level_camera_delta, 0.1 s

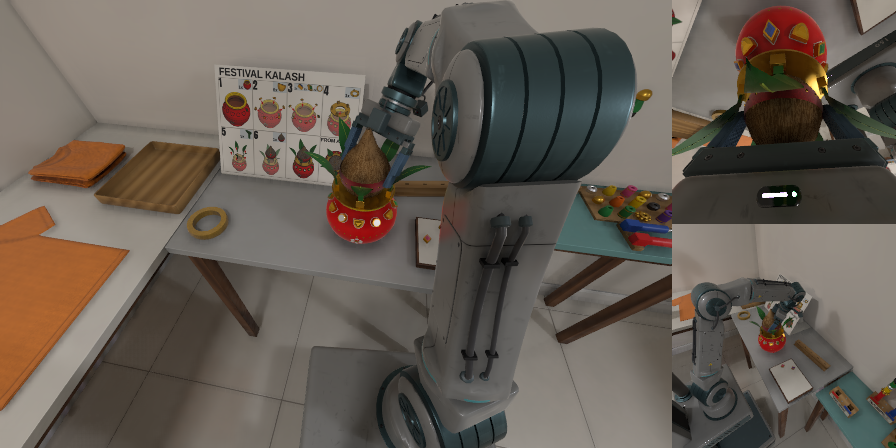R 65 360 452, -37 86 -35, 69 0 -73, 108. Base. Camera 557, 0 77 64, 100 0 0

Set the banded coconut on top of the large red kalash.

R501493500500500500502 B500500500
